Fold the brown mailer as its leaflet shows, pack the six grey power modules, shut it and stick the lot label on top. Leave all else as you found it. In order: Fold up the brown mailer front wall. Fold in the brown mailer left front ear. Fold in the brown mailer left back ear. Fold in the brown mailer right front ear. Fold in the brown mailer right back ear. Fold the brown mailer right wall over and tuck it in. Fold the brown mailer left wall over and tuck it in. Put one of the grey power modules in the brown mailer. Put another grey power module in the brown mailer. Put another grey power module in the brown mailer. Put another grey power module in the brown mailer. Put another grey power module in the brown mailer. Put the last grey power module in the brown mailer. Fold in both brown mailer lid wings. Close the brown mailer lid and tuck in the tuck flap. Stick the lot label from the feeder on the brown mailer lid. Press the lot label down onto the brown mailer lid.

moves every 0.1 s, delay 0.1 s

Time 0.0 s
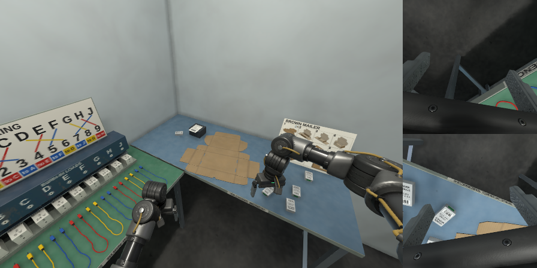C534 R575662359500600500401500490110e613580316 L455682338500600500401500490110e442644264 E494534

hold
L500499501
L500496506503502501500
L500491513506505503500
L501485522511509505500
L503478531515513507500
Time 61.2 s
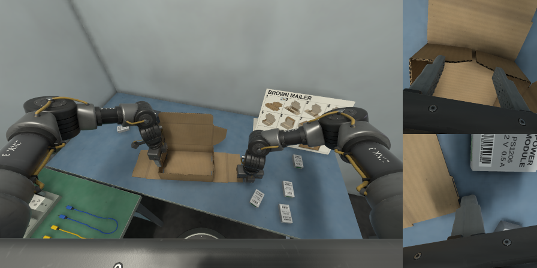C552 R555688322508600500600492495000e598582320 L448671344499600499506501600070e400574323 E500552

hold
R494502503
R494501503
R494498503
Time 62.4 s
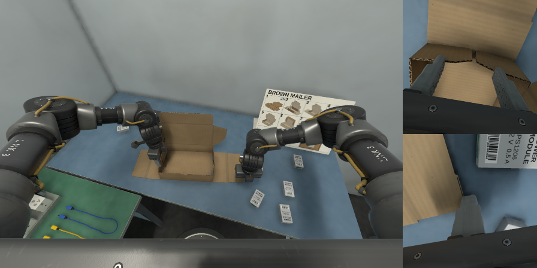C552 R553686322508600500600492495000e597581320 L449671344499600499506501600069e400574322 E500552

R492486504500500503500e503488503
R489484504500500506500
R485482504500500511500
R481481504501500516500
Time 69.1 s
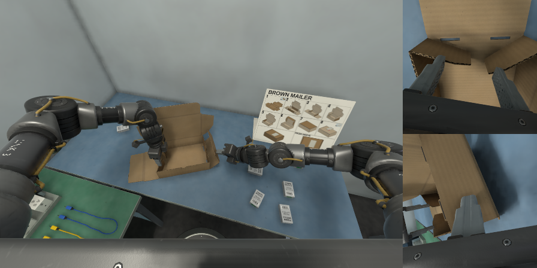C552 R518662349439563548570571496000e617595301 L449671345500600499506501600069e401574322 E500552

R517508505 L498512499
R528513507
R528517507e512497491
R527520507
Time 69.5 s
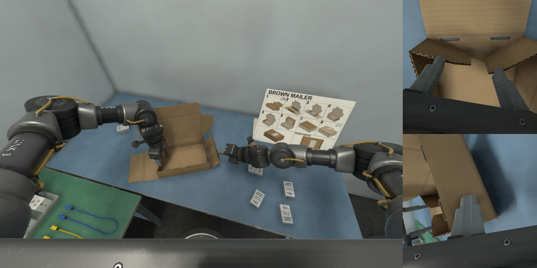C552 R524665350439563548570571496000e622594298 L449671345500600499506501600069e401574322 E500552

R524521506500499499500
R524521506500496499500
R524518507500492498500
R525515509500486497500
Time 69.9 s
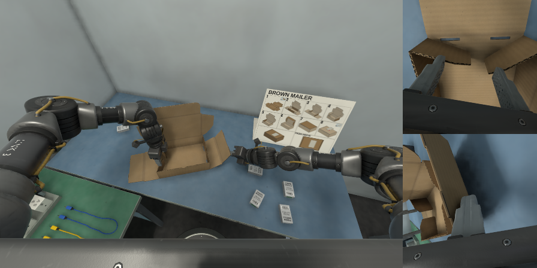C552 R535672352438564545571571499000e625594295 L449671345500600499506501600070e401574322 E500552

R523512512500481496500
R515509521500485497500
R504505531499492500500
R496505535499497501500
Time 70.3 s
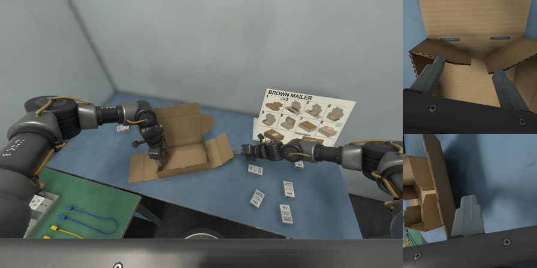C552 R542677358432566532572568514000e621591301 L449671345500600499506501600070e401574322 E500552

R494504537499499502500
R493504537
R494503535500501502500
R496502523
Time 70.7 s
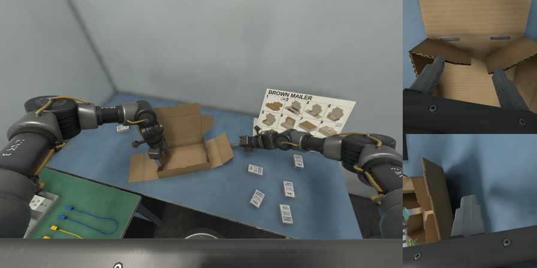C552 R540678372429564530570570515000e610593307 L449671345500600499506501600070e401574322 E500552

R498502510
hold
hold
hold
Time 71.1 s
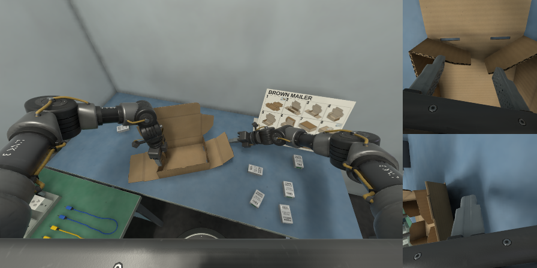C552 R540678376429563531569571514000e608594308 L449671345500600499506501600070e401574322 E500552

hold
hold
R499501500
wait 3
R489501500
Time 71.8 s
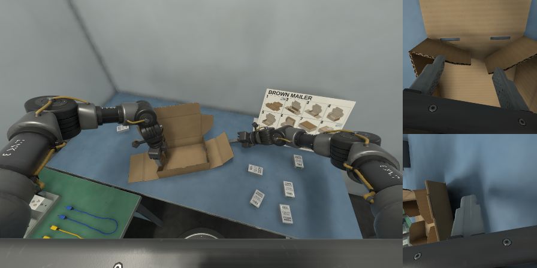C552 R540678376429563531569571514000e609594308 L449671345500600499506501600070e401574322 E500552

R479500497
R473498496
R476497497
R480494498
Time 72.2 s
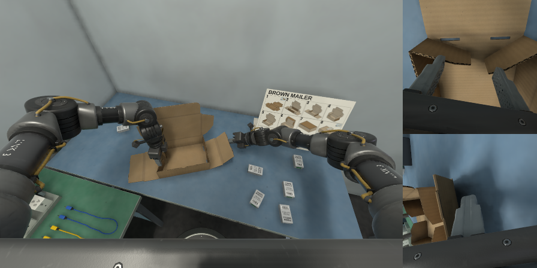C552 R531677374429563531569571514000e606594309 L449671345500600499506501600070e401574322 E500552

R483491498e498493506
R485488498e500491506
R484488498e499493505
R483489498499500500500
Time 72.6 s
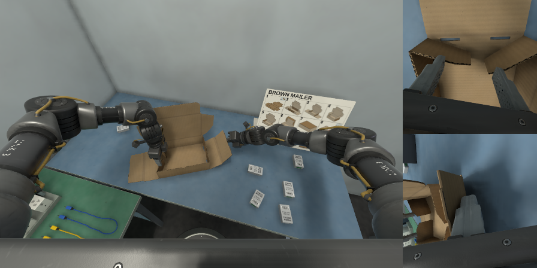C552 R525673373429563531569571514000e606591311 L449671345500600499506501600070e401574322 E500552

R483490499
R488495499
hold
hold
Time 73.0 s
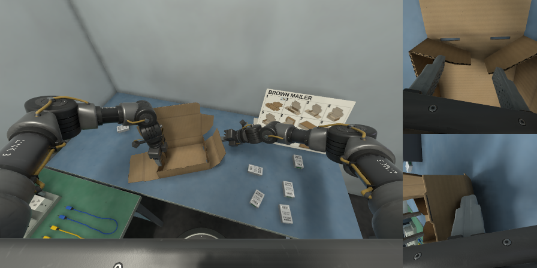C552 R521670372429564531569571514000e605590312 L449671345500600499506501600070e401574322 E500552

hold
R500504501501500500540
R500505501501501500500
hold
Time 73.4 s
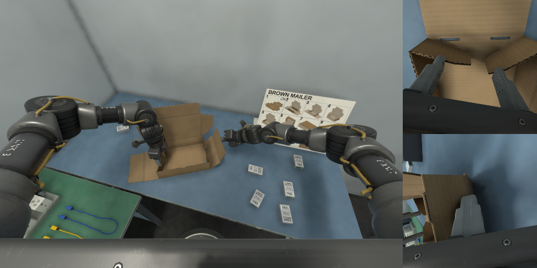C552 R521670372429563532569571514000e605591311 L449671345500600499506501600070e401574322 E500552

R498501501
R493496501
R488491500
R483489499
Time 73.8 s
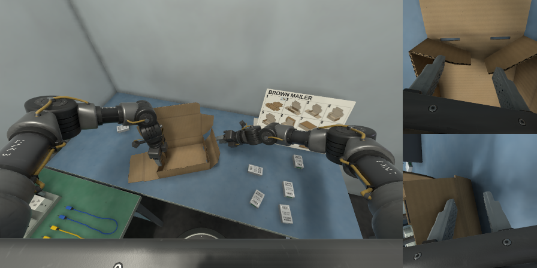C552 R520670372429563532569571514040e605591311 L449671345500600499506501600070e401574322 E500552

R481491498
R478493497
R477495497
R476498497
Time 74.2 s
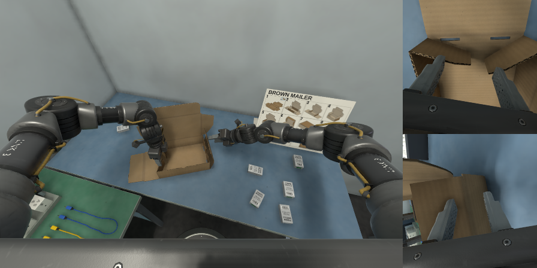C552 R511666370429563532570571514040e602590314 L449671345500600499506501600070e401574322 E500552

R477501497
R479505497
R481507498
R487506499
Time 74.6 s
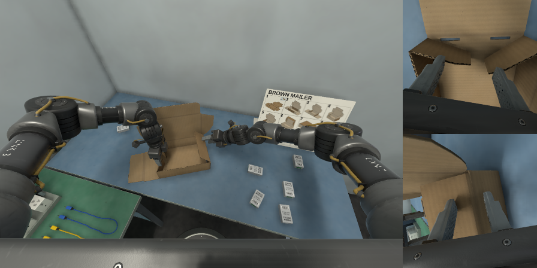C552 R504666369429563532569571514040e598592315 L449671345500600499506501600070e401574322 E500552

hold
hold
hold
R497506500502500488500
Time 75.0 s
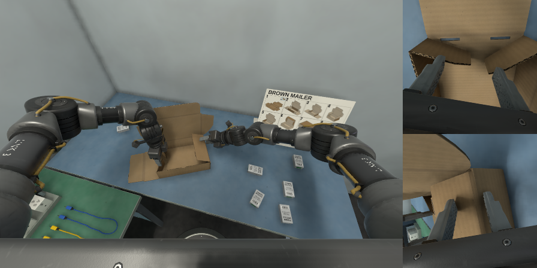C552 R502667369429563532569571514040e596593315 L449671345500600499506501600070e401574322 E500552

R496509500504500477500
R496511500505500471500
R497513500505500470500
R498515500505500470500e451482518
